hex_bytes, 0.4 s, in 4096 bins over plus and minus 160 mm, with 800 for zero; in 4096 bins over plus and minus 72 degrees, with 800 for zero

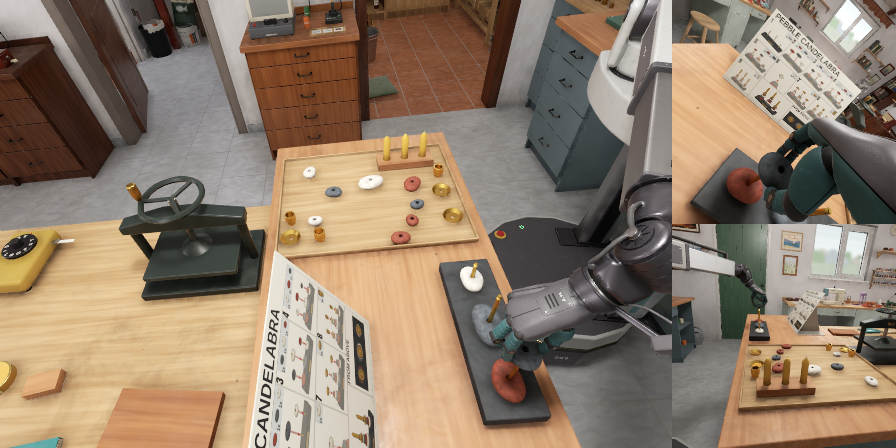R 242 579 256, -1 100 0, -100 -1 -3, 41, tips 15 17 122, 24 74 123, 6 72 123, -8 28 65, -17 31 57. Base. Camera 1532, -7 72 69, 100 9 0

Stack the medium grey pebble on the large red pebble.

84B7E18428097F87F2B81800800800800800800800800800800800800800800800800800800
